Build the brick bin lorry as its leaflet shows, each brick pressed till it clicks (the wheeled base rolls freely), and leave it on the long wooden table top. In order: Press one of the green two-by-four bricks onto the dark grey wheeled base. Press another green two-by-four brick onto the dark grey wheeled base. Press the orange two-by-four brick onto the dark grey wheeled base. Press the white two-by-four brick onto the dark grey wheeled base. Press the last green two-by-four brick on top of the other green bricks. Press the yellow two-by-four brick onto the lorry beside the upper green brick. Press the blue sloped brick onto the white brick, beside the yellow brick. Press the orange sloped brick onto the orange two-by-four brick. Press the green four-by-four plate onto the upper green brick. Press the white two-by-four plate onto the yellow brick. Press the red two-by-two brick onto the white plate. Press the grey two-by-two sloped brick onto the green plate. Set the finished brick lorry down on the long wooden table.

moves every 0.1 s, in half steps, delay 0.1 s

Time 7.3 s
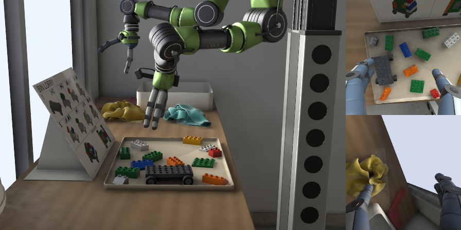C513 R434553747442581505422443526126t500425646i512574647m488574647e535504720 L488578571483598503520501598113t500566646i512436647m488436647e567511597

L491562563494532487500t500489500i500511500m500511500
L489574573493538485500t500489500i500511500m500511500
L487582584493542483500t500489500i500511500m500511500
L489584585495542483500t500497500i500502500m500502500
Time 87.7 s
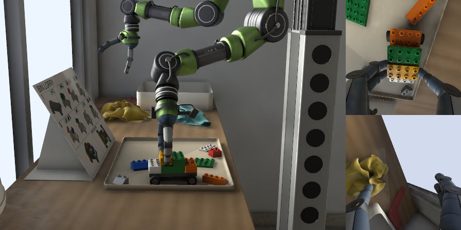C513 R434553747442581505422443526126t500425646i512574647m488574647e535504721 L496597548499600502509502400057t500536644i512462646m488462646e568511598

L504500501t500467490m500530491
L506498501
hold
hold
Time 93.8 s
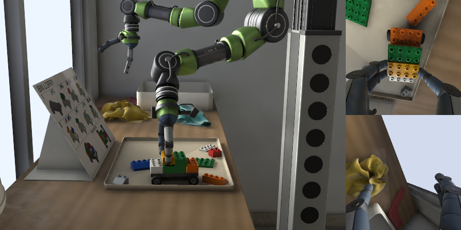C513 R434553747442581505422443526126t500425646i512574647m488574647e535504720 L496597548500600502510502401057t500536645i512462647m488462647e569511598

L502504500
hold
hold
hold
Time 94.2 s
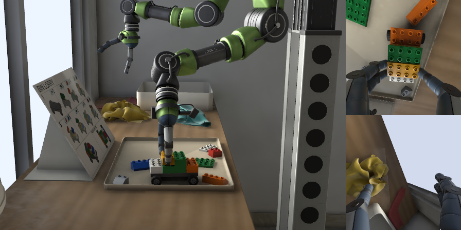C513 R434553747442581505422443526126t500425646i512574647m488574647e535504720 L496597548500600502510502401057t500536645i512462647m488462647e568511598

hold
hold
L502510500
L504518499
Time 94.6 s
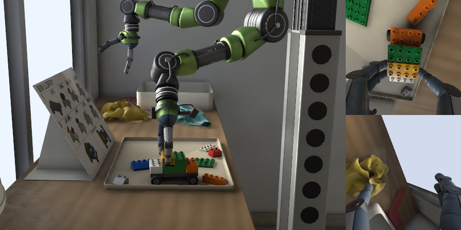C513 R434553747442581505422443526126t500425646i512574647m488574647e535504720 L496597548500600502510502401057t500536645i512462647m488462647e568511598

L504524499
L506528501
L506528501
L506522501
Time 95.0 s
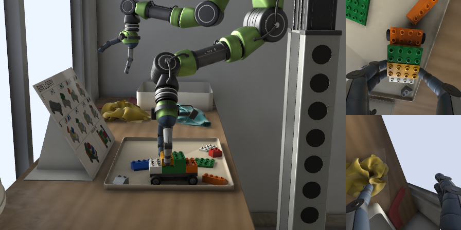C513 R435553748442581505422443526126t500425646i512574647m488574647e535504721 L496598548499600501510501401057t500536645i512462646m488462646e567511598

L506510501
L508500501
L508498501
hold
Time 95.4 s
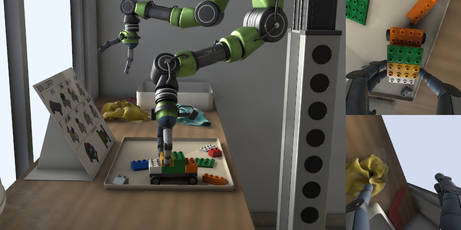C513 R434553747442581505422443526126t500425646i512574647m488574647e535504721 L496598548499600502510502401057t500537645i512462646m488462646e568511598

hold
hold
hold
L502500500
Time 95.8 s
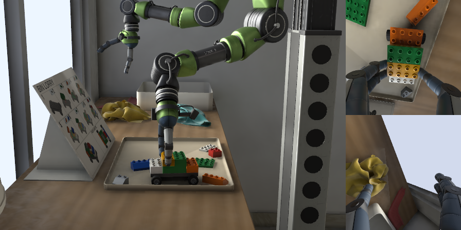C513 R434553747442581505422443526126t500425646i512574647m488574647e535504720 L496598548500600502510502401057t500537645i512462646m488462647e568511598

hold
hold
hold
hold
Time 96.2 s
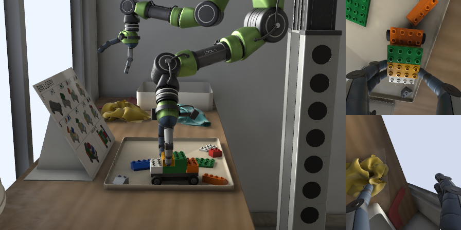C513 R434553747442581505422443526126t500425646i512574647m488574647e535504720 L496598548500600502510502401057t500537645i512462646m488462646e568511598

hold
L502506500
L502514500
L502520500
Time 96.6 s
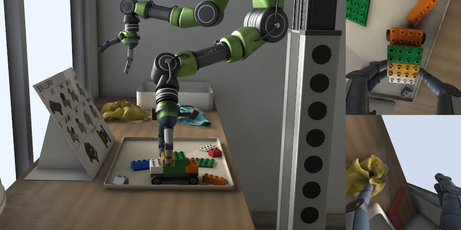C513 R434553747442581505422443526126t500425646i512574647m488574647e535504720 L496598548500600502510502401057t500536645i512462646m488462646e568511598

L502528500
hold
hold
L508512501
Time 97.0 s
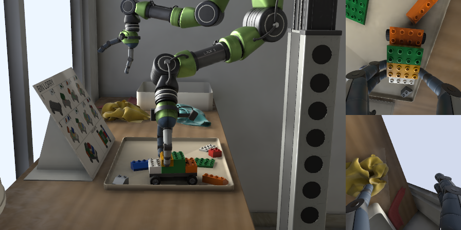C513 R435553748442581505423443526126t500425646i512574647m488574647e535504721 L495598548499600501510501401057t500536644i512462646m488462646e567511597

L508498501
L508496501
hold
hold
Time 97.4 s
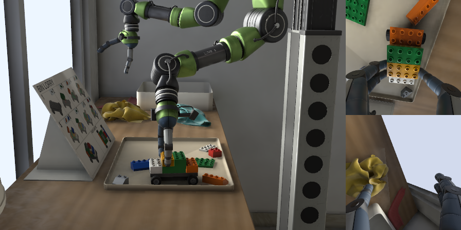C513 R434553747442581505422443526126t500425646i512574647m488574647e535504721 L496598548500600502510502401057t500536644i512462646m488462647e568511598

hold
L502498500
hold
hold
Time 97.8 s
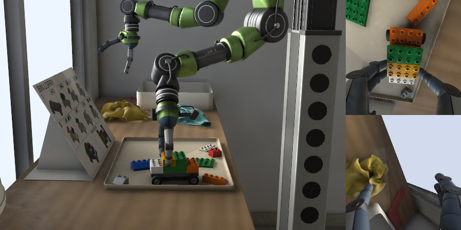C513 R434553747442581505422443526126t500425646i512574647m488574647e535504720 L496598548500600502510502401057t500537645i512462646m488462647e568511598

hold
hold
L500496500
hold
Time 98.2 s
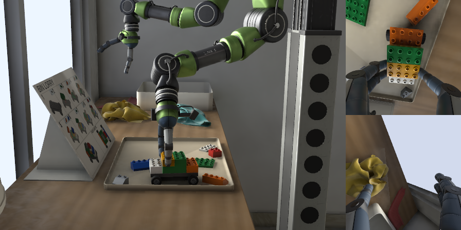C513 R434553747442581505422443526126t500425646i512574647m488574647e535504720 L496598548500600502511502401057t500537645i512462646m488462647e568511598

hold
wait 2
Lt500486497i500512498m500512498
L502496500t500499500i500501500m500501500
L502494500t500501500i500499500m500499500
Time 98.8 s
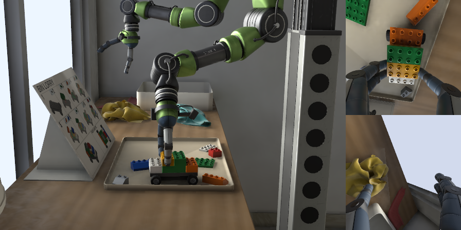C513 R434553747442581505422443526126t500425646i512574647m488574647e535504720 L496598548500600502511502401058t500537644i512462647m488462647e568511598

L502488502500502500500t500502500i500497500m500497500
L499474504500506500500t500503500i500496500m500496500
L494460511500516500500t500508500i500492500m500492500
L484458523500534500500t500510501i500494500
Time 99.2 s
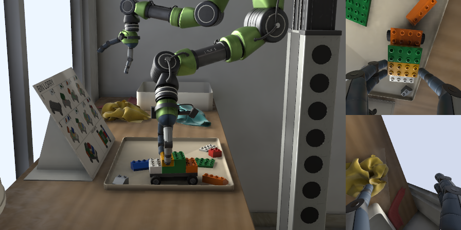C513 R434553747442581505422443526126t500425646i512574647m488574647e535504720 L496596548500600502509502400065t500540645i512458647m488458647e569511598

L474464537500554500500t500507501m500496500
L466478551500574502500
L460488558498588502500
L454494563498596502500t500499500
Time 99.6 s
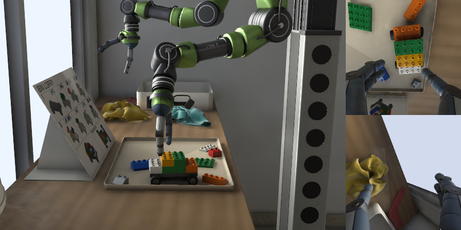C513 R434553747442581505422443526126t500425646i512574647m488574647e535504720 L491590554500600501480502402078t500549646i512453647m488453647e573511600

L452498563498598502500
L450498564498598502500
L452504563500598502500
L456522561500592502500
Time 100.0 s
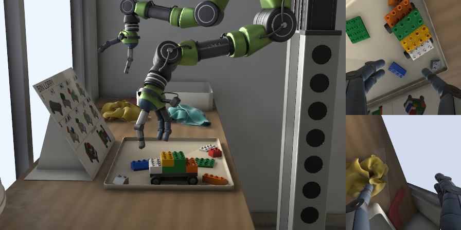C513 R434553747442581505422443526126t500425646i512574647m488574647e535504720 L484590564501600500433501426078t500548646i512453647m488453647e575511600

L461542554500582502500
L472554537500556502500
L483556521500532502500
L496542509
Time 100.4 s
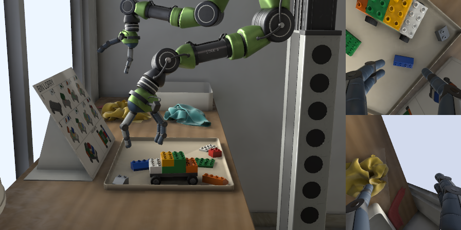C513 R434553747442581505422443526126t500425646i512574647m488574647e535504720 L478596572501600499409500459078t500548646i512453647m488453647e572511599

hold
hold
hold
hold
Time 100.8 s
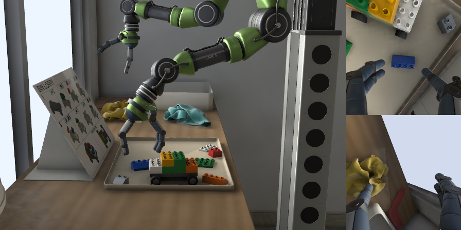C513 R434553747442581505422443526126t500425646i512574647m488574647e535504720 L477600573500600500407500462078t500548646i512453647m488453647e571511599

hold
L500518500
L500534498
L500548498
L502552500
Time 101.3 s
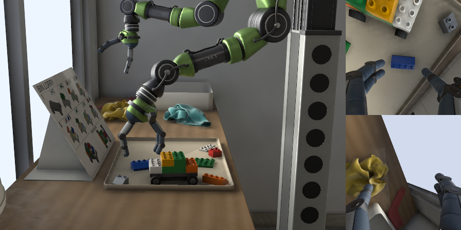C513 R434553747442581505422443526126t500425646i512574647m488574647e535504720 L477603573500600500407500462078t500548646i512453647m488453647e569511598

L502546500
L502536500
L502522500
hold
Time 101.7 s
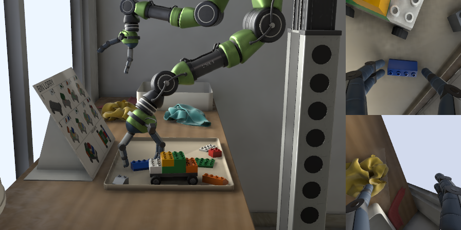C513 R434553747442581505422443526126t500425646i512574647m488574647e535504720 L477610573500600500407500462078t500548646i512453647m488453647e566511597

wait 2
L502500500
hold
Lt500496500i500504500m500504500
Lt500488500i500512500m500512500
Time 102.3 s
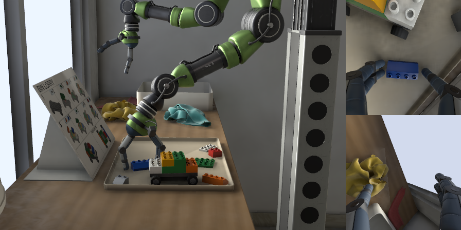C513 R434553747442581505422443526126t500425646i512574647m488574647e535504720 L477611573500600500407500462077t500547646i512454647m488454647e566511597

Lt500488500i500512500m500512500
Lt500488500i500512500m500512500
Lt500494499i500504499m500504499
Lt500481496i500514498m500514498
Lt500468490i500523495m500523495
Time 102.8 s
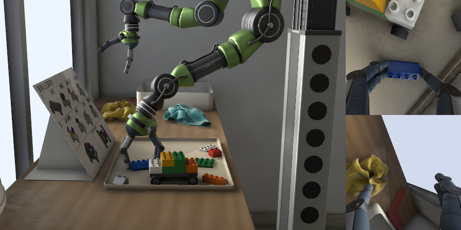C513 R434553747442581505422443526126t500425646i512574647m488574647e535504720 L477611573500600500407500462060t500539646i512462647m488462647e566511597

Lt500466488i500527493m500527493
Lt500465488i500530492m500530492
L502498500
L502492500
